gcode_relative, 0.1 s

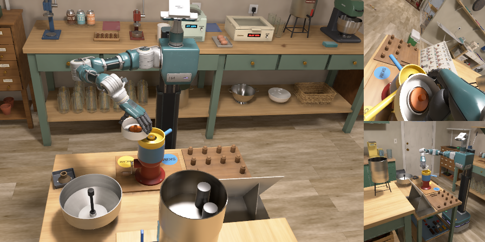R 508 -238 308, 1 0 -100, 39 92 0, 96, tips 16 -27 115, 21 110 121, 4 108 125, -12 105 122, -28 103 103. Base. Camera 1783 -324 1209, -81 18 -56, 17 98 8

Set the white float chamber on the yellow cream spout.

G91 G1 X0.1 Y19.4 Z-0.3 A0.0 B0.0 C0.8 S96.0
